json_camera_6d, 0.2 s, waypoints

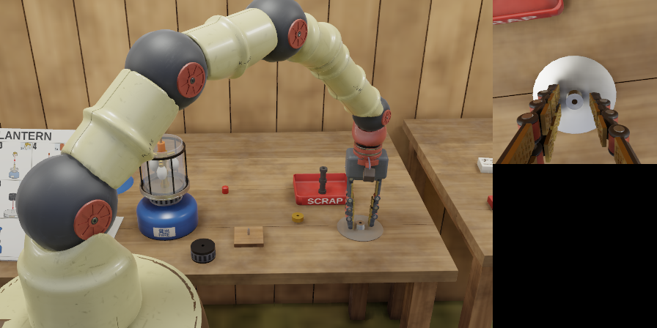R 278 130 1411, 2 88 48, 100 2 -7, 37. Base. Camera 825, -1 -88 -48
{"arm": {"position": [0.278, 0.130, 1.411], "rotation": [0.076, -0.482, 0.873, 0.997, 0.023, -0.074], "gripper": 0.037}, "base": [0.000, 0.000, 0.000]}

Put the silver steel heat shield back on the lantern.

{"arm": {"position": [0.277, 0.135, 1.413], "rotation": [0.076, -0.484, 0.872, 0.997, 0.022, -0.074], "gripper": 0.037}, "base": [0.000, 0.000, 0.000]}
